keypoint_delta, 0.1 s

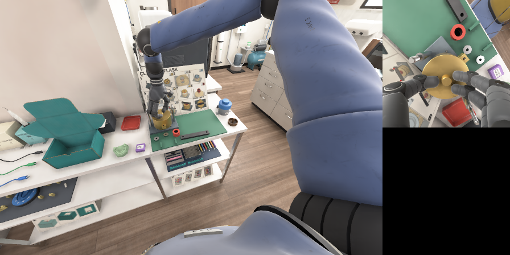R -174 463 574, -4 100 -7, -43 -8 -90, 25, tips 0 -26 159, 15 22 160, -15 21 160. Camera 559, 0 71 71, 100 0 0

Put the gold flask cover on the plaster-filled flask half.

R500485498511502521492500482t500486502i500509500m500509500
